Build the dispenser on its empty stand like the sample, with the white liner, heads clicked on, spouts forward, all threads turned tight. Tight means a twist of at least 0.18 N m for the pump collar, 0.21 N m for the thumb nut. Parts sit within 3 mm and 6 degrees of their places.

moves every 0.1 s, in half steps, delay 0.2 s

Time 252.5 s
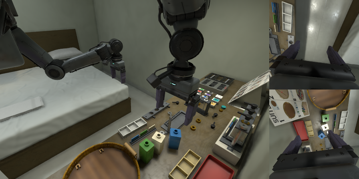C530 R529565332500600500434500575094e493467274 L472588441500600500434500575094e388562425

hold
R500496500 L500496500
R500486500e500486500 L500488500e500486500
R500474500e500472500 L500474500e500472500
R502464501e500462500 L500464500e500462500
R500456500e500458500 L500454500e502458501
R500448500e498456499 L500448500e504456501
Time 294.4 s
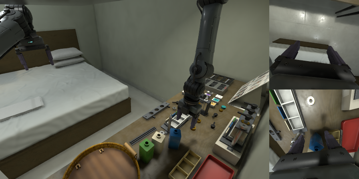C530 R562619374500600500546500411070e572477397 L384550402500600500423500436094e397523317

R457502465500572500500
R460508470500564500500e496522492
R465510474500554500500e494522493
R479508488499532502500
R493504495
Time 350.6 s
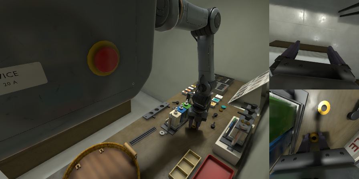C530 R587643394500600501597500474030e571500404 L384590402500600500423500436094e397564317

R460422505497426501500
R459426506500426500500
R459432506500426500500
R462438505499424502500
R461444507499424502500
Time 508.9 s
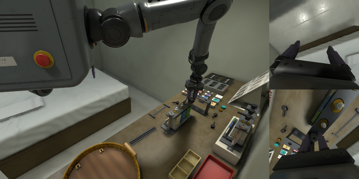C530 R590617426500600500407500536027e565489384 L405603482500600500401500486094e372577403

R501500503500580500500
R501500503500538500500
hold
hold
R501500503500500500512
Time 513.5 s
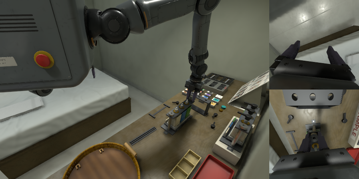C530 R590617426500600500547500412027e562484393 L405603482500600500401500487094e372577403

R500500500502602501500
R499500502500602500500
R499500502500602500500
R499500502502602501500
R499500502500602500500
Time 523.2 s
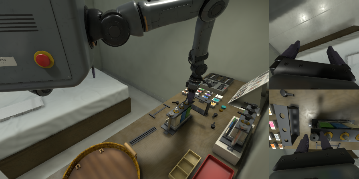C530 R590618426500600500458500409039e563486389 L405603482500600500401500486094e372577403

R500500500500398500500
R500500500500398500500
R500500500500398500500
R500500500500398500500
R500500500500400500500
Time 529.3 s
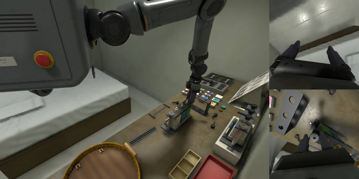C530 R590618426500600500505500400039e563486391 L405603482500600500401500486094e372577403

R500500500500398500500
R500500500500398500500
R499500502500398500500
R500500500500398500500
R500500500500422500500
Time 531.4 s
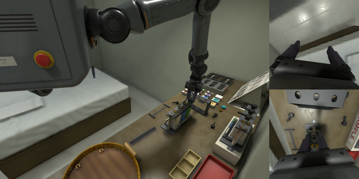C530 R590618426500600500563500422027e562484394 L405603482500600500401500487094e372577403

R500500500500600500500
R499500502500600500500
R499500502500600500500
R499500502500600500500
R499500502500602500500
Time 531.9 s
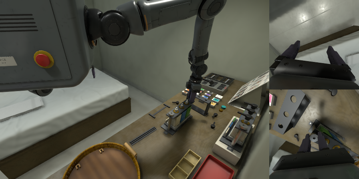C530 R590618426500600500472500404027e564487389 L405603482500600500401500487094e372577403

R499500502500602500500
R499500502502600501500
R499500502502600501500
R499500502500600500500
R499500502500600500500
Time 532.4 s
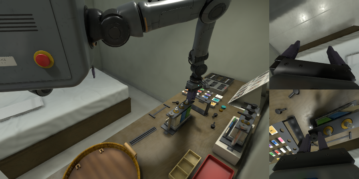C530 R590618426500600500405500469027e565489386 L405603482500600500401500486094e372577403

R501500503500600500500
R501500503500602500500
R501500503500600500500
R501500503500578500500
R501500503501538498500
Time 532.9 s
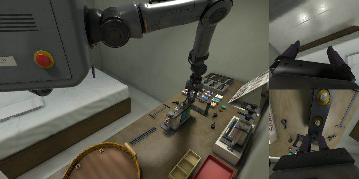C530 R589618426500600500427500568027e565491383 L405603482500600500401500486094e372577403

hold
hold
R501500503502502501512
hold
hold
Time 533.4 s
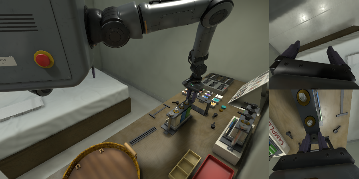C530 R590618426500600500438500579028e565491383 L405603482500600500401500486094e372577403

R500500500
hold
hold
hold
R503472499
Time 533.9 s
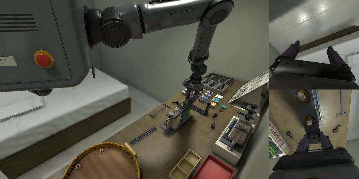C530 R590618426500600500439500579040e565491383 L405603482500600500401500486094e372577403

R507450494500500500494
R529460472500494500500
R549486448500490500500
R559512438500490500500
R559532438500488500500
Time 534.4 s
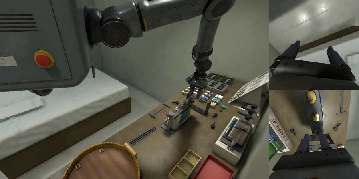C530 R596611420500600500436500577034e564484379 L405603482500600500401500486094e372577403

R555546441500488500500
R555556443500490500500
R554558445500490500500
R552558446500490500500
R548566451501492498500
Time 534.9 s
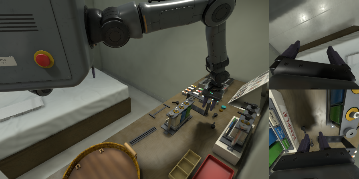C530 R611623404499600500428499570034e566494382 L405603482500600500401500486094e372577403

R538572461501492498500
R524570475
R510560489
R503536497
hold
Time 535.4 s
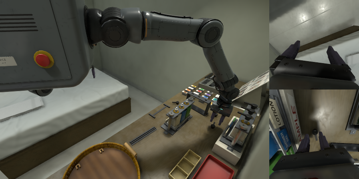C530 R620641395499600500424499565034e565515387 L405603482500600500401500486094e372577403

hold
hold
R496504505500496500500
R492508510500494500500
R495520507
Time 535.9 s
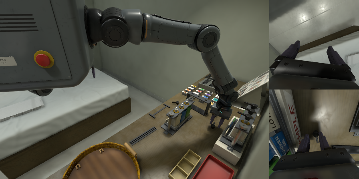C530 R620643395500600500424500565034e565516388 L405603482500600500401500486094e372577403

R499528502
R498524499
R500514500
hold
hold
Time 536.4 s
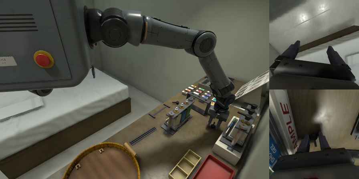C530 R619649396500600500423500564034e564522389 L405603482500600500401500486094e372577403

R500500500500500500467
hold
hold
hold
hold
hold
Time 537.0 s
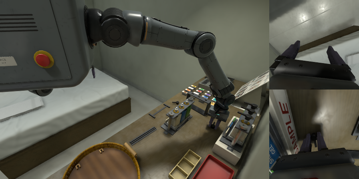C530 R619649396500600500423500563023e564522389 L405603482500600500401500486094e372577403

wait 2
R485472501500490500500
R468444501500476500500
R448430502500462500500
R425428502499452502500
R414428503499446502500
R413430504499444502500
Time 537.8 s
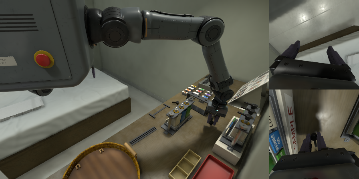C530 R610637397501600501411500545023e566500383 L405603482500600500401500487094e372577403

R415430505499444502500
R415430505500444500500
R413432504500442500500
R411436504499440502500
R407448504497438501500
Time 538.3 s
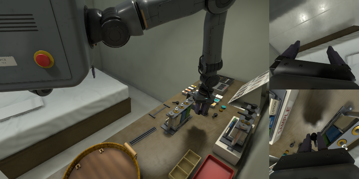C530 R584615398501600501401501488023e561475377 L405603482500600500401500486094e372577403

R402460505499436502500
R409472505499440502500
R427482503500452500500
R460490500500474500500
R487496500500492500500
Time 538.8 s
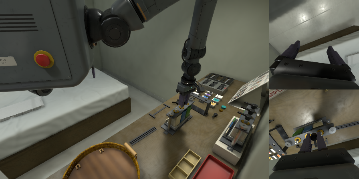C530 R560605399500600500423500437023e555463377 L405603482500600500401500486094e372577403

hold
hold
R502518501
R502532501
R499526502
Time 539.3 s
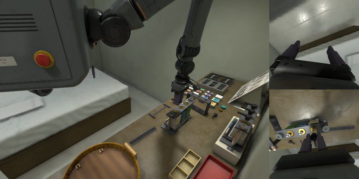C530 R558605399501600500425500434023e556463377 L405603482500600500401500486094e372577403

R499514502
R502512501
R500516500
R500516500
R500516500
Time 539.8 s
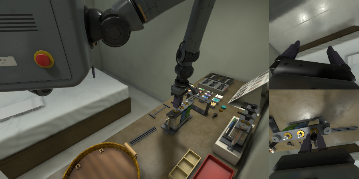C530 R558611399500600500425500434023e558468379 L405603482500600500401500486094e372577403

R500518500
R500516500
R500512500
hold
hold
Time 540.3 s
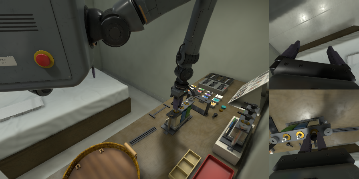C530 R558612399500600500425500434023e559470379 L405603482500600500401500486094e372577403

R500502500
R500496500
R500494500
hold
hold
hold
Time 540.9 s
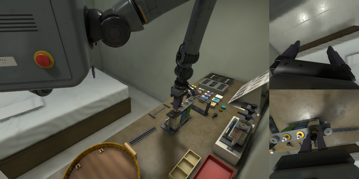C530 R558612399500600500425500434023e558469379 L405603482500600500401500486094e372577403

R501504498
R499508497500500500516
hold
hold
hold
hold
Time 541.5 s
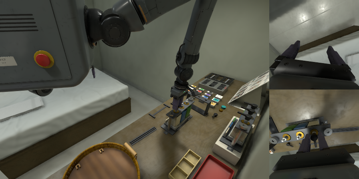C530 R558613399500600500425500434039e559470379 L405603482500600500401500486094e372577403

hold
R502472505
R505448515500496500495
R521462546500482500500
R533492578499468502500
R535516590499466502500
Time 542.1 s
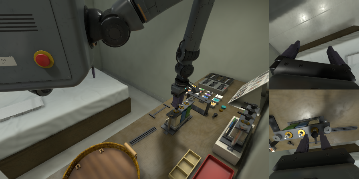C530 R561605404501600500429501429039e556464378 L405603482500600500401500487094e372577403

R536532588500466500500
R536542583501468498500
R534548581501470498500
R533556578500470500500
R532560576500470500500
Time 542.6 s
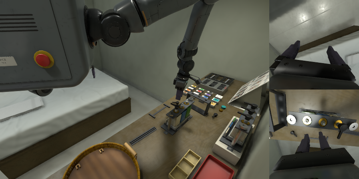C530 R570613426500600500452500412034e562481388 L405603482500600500401500486094e372577403

R531564573501472498500
R530568570501472498500
R530568569501474498500
R529566566501474498500
R524560558501478498500
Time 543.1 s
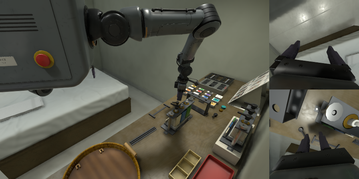C530 R578631446499600500479500402034e564515393 L405603482500600500401500486094e372577403

R517550547501482498500
R509528527
hold
R504500501
hold
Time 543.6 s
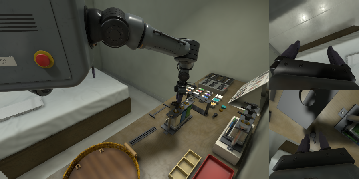C530 R583643458499600500494500400034e558533401 L405603482500600500401500486094e372577403

R499502502
R499508504
R496514505500498500500
R496520505
R499522502
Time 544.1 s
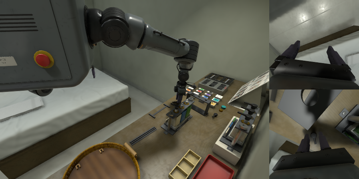C530 R583645458500600500494500400034e557535402 L405603482500600500401500486094e372577403

R500518500
R500512500
R500506500
hold
hold
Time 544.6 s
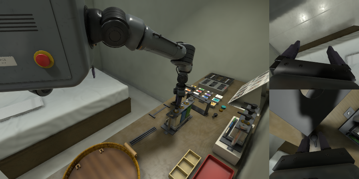C530 R582649458500600500495500400034e555538404 L405603482500600500401500486094e372577403

R500498500500500500467
hold
R500500500
hold
hold
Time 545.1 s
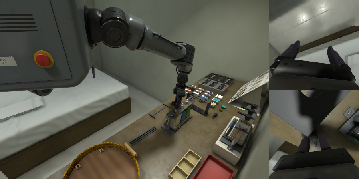C530 R582649458500600500495500400034e555538404 L405603482500600500401500486094e372577403

hold
hold
hold
R501472492500506500500
R501442479500514500500
R504422461500522500500
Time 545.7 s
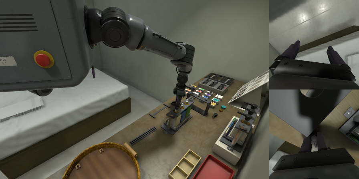C530 R582646458500600500493500400023e556536402 L405603482500600500401500486094e372577403

R500416447500528500500
R495414443500532500500
R493414442499534502500
R493416438499534504500e494352493
R496420430499538502500
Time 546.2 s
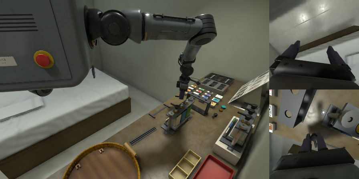C530 R582621443501600500464501407023e565501393 L405603482500600500401500486094e372577403

R497428420499544502500
R497440416499546502500
R497458420501544503500
R498476431501538503500
R497490461500524500500
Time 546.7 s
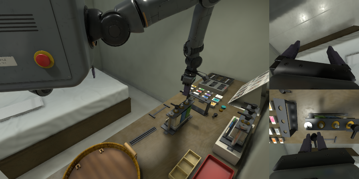C530 R581605421500600500430500429023e560473385 L405603482500600500401500486094e372577403

R500496489
R500500500
hold
hold
hold
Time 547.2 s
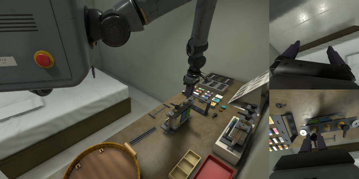C530 R581604418500600500425500434023e559471383 L405603482500600500401500486094e372577403

R501514498500498500500
R501528498
R501526498
R503516499
R502514501
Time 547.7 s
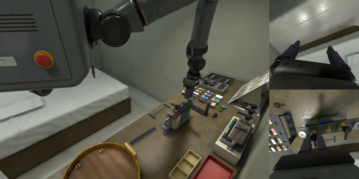C530 R581609418500600500425500433023e560474384 L405603482500600500401500486094e372577403

R500514500
R500514500
R500518500
R500518500
R500518500
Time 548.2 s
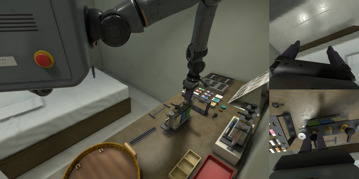C530 R581611418500600500425500433023e561476384 L405603482500600500401500486094e372577403

hold
hold
R500502500
R500494500
R500494500
hold
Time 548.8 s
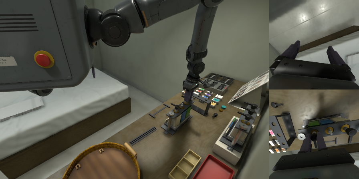C530 R581612418500600500425500433023e561477384 L405603482500600500401500486094e372577403

R500498500
hold
hold
R500504500
R498508499500500500516
hold
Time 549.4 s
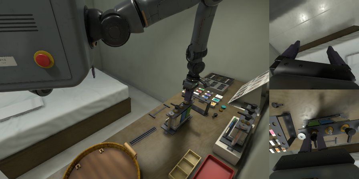C530 R581612418500600500425500433023e561476384 L405603482500600500401500486094e372577403

hold
hold
hold
hold
hold
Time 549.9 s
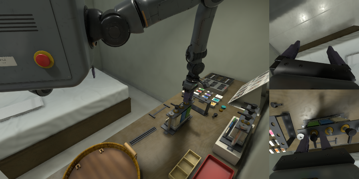C530 R581613418500600500425500433039e561477384 L405603482500600500401500486094e372577403

hold
R503472499500498500500
R513450494498492499500
R543470482494470493500
R571504469491450488500
R582526468490440488500
R586536474491440484500
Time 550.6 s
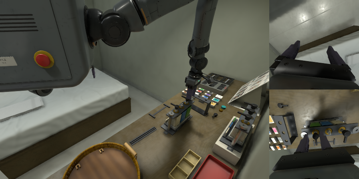C530 R587606415504600498437501422039e560473385 L405603482500600500401500486094e372577403

R586544485494440483500
R586546493496440482500
R583550505498440482500
R584552514501440481500
R583554524502440482500
